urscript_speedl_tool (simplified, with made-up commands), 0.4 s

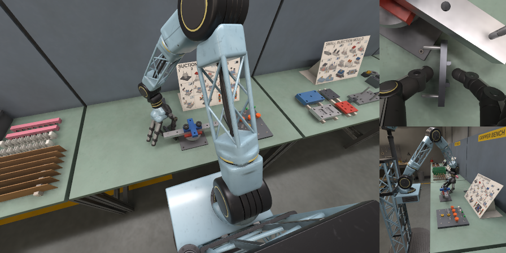R -123 717 493, 25 93 -26, -71 0 -70, 32, tips 0 -29 176, 30 125 157, 0 27 178, -30 124 157. Base. Head -17 54. Camera 755, 0 81 59, 100 0 0

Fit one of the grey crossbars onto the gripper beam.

speedl(in_tool([-0.004, 0.000, 0.012, 0.00, 0.00, 0.00]), a=5)
rq_move(202)
set_thumb([0.000, 0.000, 0.000])
set_index([0.000, 0.000, 0.000])
set_middle([0.000, 0.000, 0.000])
set_ring([0.000, 0.000, 0.000])
set_base([0.000, 0.000, 0.000])
set_head([0.00, 0.00])
